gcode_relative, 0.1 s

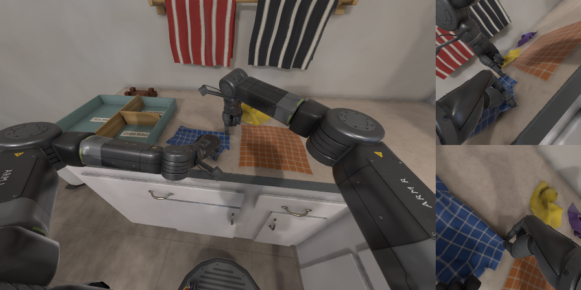R 578 43 32, -34 1 -94, 94 -1 -34, 0, tips 15 43 123, 17 55 124, 6 45 63, -10 43 56, -22 42 51. L 465 71 14, 39 -15 -91, -85 33 -42, 0, tips 8 -61 118, 21 -27 114, 6 -52 71, -10 -40 58, -21 -40 53. Base. Head 8 42. Camera 94 13 427, 71 10 -70, 14 -99 0

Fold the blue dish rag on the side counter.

T2 G91 G1 X3.9 Y-1.6 Z-0.2
T2 M100 (ring) -0.4 -0.8 -0.9
